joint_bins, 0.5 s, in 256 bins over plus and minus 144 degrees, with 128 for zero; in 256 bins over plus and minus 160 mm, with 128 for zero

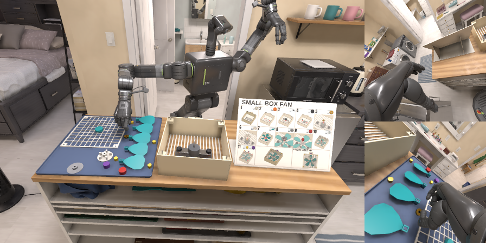R joints 102 120 -90 113 78 -63 19, 284 -595 70, 0 0 -100, 92 -40 0, 18, tips 17 24 107, 17 70 108, 6 44 75, -10 40 66, -22 39 60. L joints 17 136 47 105 133 -92 43, 261 239 442, 0 0 -100, -100 0 0, 96, tips 15 12 123, 21 -106 124, 4 -106 125, -13 -107 122, -28 -104 102. Torso joints 272. Base. Camera 1128 -680 640, -76 35 -55, 40 92 3

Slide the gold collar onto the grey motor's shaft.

128 129 124 127 127 133 127 50 128 128 128 128 128 128 128 128 128 128 128 128 128 128 128 128 128 128 128 128 128 128 255 128 128 128 128 128 128 128 128 128 128 128 128 128 128 128 126 128 128 128
